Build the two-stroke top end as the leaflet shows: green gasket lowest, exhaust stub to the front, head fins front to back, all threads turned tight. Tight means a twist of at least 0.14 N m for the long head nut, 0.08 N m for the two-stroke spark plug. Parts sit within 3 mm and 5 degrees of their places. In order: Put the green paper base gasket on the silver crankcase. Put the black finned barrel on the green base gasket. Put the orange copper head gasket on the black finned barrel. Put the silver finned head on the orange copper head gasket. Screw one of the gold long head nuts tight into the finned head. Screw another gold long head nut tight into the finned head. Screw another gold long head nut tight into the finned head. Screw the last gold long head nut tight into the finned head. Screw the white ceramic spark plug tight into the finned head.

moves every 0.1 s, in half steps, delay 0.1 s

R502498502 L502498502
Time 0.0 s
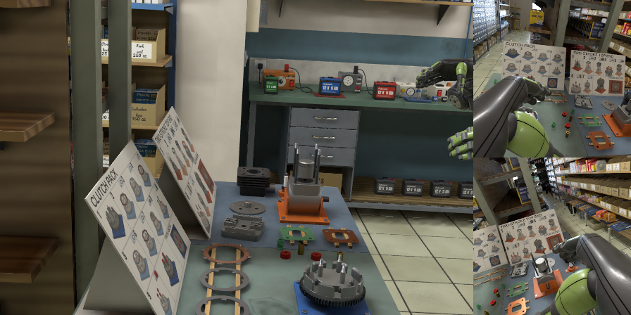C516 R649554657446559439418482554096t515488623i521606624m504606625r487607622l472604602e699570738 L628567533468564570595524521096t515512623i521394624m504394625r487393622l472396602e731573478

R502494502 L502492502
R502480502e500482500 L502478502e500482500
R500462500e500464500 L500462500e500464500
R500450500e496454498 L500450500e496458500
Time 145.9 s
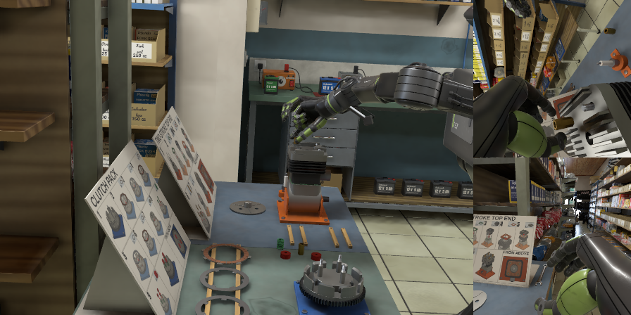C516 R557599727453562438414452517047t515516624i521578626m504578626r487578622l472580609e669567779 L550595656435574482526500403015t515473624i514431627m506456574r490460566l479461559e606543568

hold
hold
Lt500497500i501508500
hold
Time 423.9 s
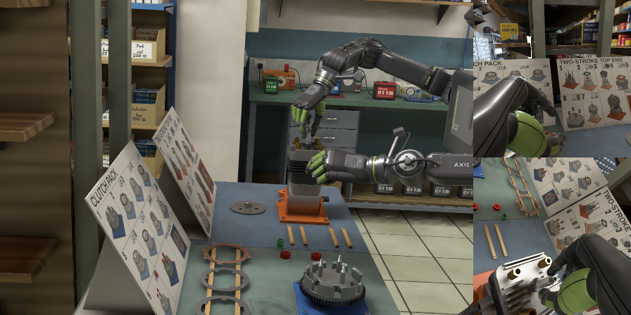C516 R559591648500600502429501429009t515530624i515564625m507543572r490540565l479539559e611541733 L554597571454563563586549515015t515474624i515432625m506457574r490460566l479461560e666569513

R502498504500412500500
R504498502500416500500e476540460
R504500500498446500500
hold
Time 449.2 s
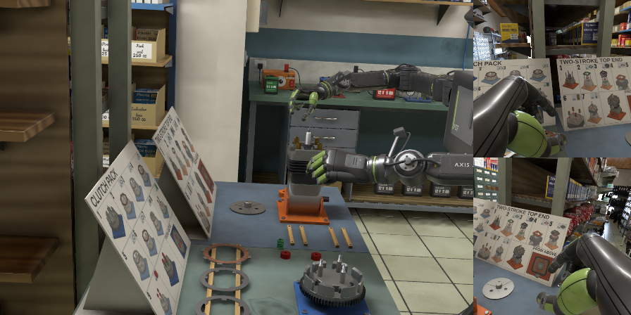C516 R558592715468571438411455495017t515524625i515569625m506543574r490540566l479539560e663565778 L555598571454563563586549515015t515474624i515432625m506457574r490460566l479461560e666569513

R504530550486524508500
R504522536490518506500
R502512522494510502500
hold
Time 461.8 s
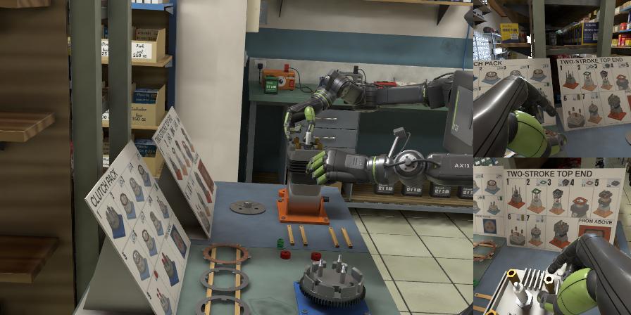C516 R552596656494577436400500509015t515526624i515569626m507544574r490540566l479539559e619580748 L554598570454563563586549515015t515474624i515432625m506457574r490460566l479461560e666570513

R502470546500502508500
R508494576500504514500
R510506596500502520500
R512510602500502522500
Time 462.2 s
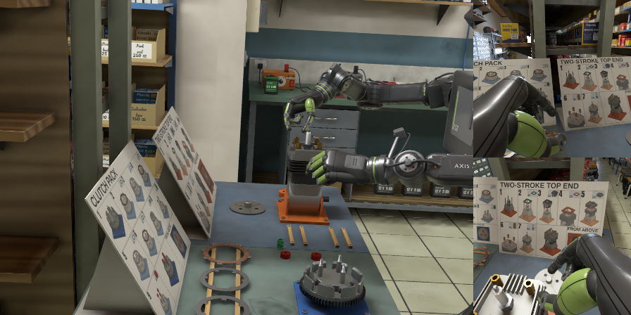C516 R552592667487576437401492511015t515526624i515569626m507544574r490540566l479539559e624578754 L554598570454562563586549515015t515474624i515432625m506457574r490460566l479461560e666570513

R513510604500502520500e582494566
R510510602500504520500
R510512600500504522500
R512514600500502522500
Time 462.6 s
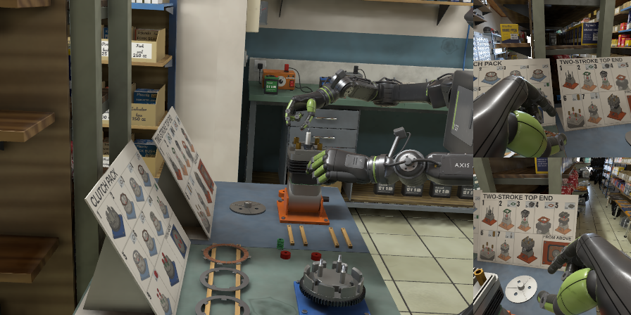C516 R553594687475574437403479513015t515526624i515569626m507544574r490540566l479539559e642578768 L555597571454563563586549515015t515474624i515432625m506457574r490460566l479461560e666570513

R512512602500502520500
R510510604498504520500
R510512602498504522500
R510512596498502520500
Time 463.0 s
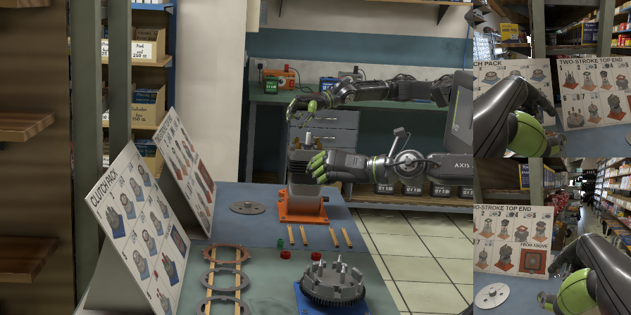C516 R555597711461568438409462516015t515526624i515569626m507544574r490540566l479539559e660574776 L555598571454563563586549515015t515474624i515432625m506457574r490460566l479461560e666570513

R508508574500502516500
R506504550500502512500
R506504534500502508500e510476504
R504500520e504482502
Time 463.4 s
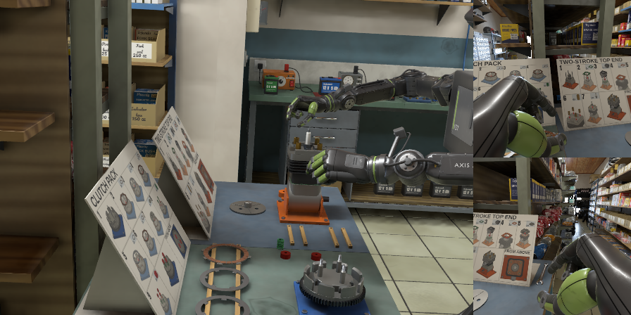C516 R557599726453563438414452517015t515526624i515569626m507544574r490540566l479539559e669569779 L555598571454563563586549515015t515474624i515432625m506457574r490460566l479461560e666570513

Re500488500
R502500500
hold
hold
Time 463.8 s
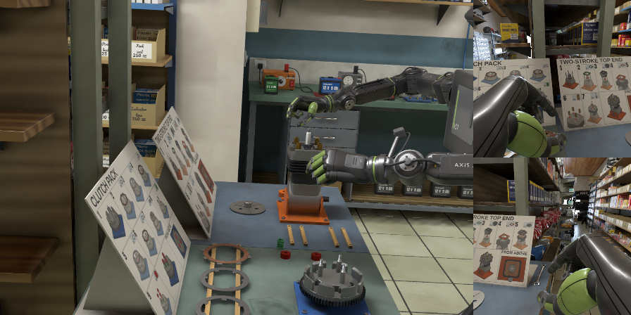C516 R557599728452562438414451518015t515526624i515569626m507544574r490540566l479539559e670567779 L554598571454563563586549515015t515474624i515432625m506457574r490460566l479461560e666569513

hold
hold
hold
hold
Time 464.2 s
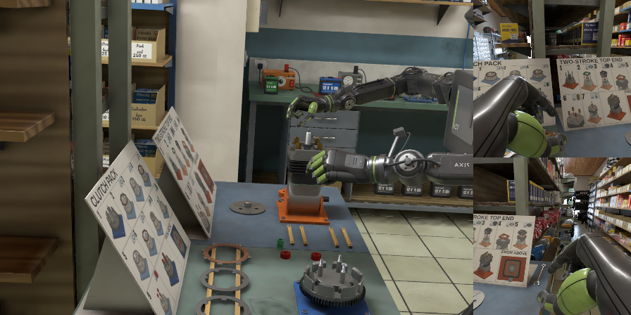C516 R557599728452562438414451518015t515526624i515569626m507544574r490540566l479539559e670567779 L555598571454563563586549515015t515474624i515432625m506457574r490460566l479461560e666570513

hold
hold
hold
hold
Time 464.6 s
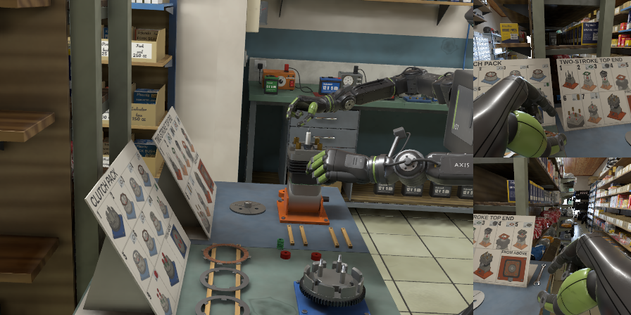C516 R557599728452562438414451518015t515526624i515569626m507544574r490540566l479539559e670567779 L554598571454563563586549515015t515474624i515432625m506457574r490460566l479461560e666570513

done
